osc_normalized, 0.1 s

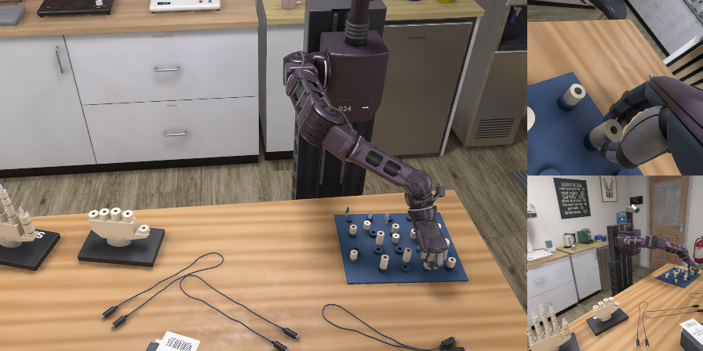R 592 96 904, 0 0 -100, 96 28 0, 16, tips 12 25 104, 20 55 105, 5 54 104, -9 34 53, -18 33 48. Base. Camera 1410 -391 1877, -77 7 -63, 9 100 0

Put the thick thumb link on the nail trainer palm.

[0.000, 0.000, 0.000, 0.000, 0.000, 0.000, 0.97, 0.000, 0.000, 0.000, 0.000, 0.000, 0.000, 0.000, 0.000, 0.000, 0.000, 0.000, -0.007, 0.000, 0.000, 0.000, 0.000, 0.000, 0.000]
